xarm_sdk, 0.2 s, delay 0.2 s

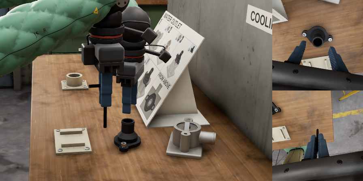R 532 -567 218, 0 0 -100, 1 -100 0, 6. L 640 -349 113, 0 0 -100, -46 -89 0, 56. Base. Camera 367 -1386 543, 25 90 -34, 97 -26 4
right.set_servo_cartesian([532.0, -566.8, 217.5, 179.9, -0.1, 0.6])
right.set_gripper_position(43)
left.set_servo_cartesian([640.3, -349.0, 113.1, 179.8, -0.2, -27.6])
left.set_gripper_position(431)
base.move(0.0, 0.0, 0.0)

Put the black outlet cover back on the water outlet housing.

right.set_servo_cartesian([532.3, -567.1, 217.2, 180.0, -0.1, 0.6])
right.set_gripper_position(0)
left.set_servo_cartesian([638.0, -348.5, 106.6, 179.8, -0.2, -25.6])
